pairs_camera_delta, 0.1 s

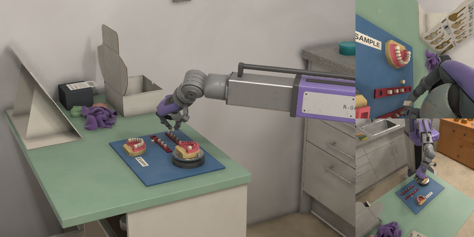R -13 24 1878, 23 61 76, -93 -10 36, 0, tips 15 40 123, 19 59 121, 6 37 88, -8 31 78, -18 32 70. Base. Camera 812, -2 -93 -37

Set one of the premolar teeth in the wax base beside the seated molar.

position x=+15 y=+7 z=-25 rotation rx=-0.6 ry=+8.8 rz=+3.7 thumb thumb_x=+0 thumb_y=+7 thumb_z=-2 index index_x=+0 index_y=-4 index_z=-1 middle middle_x=+0 middle_y=-1 middle_z=+0 ring ring_x=+0 ring_y=+0 ring_z=+0 little little_x=+1 little_y=+0 little_z=+0 | base forward=+0 left=+0 turn_left=+0.0
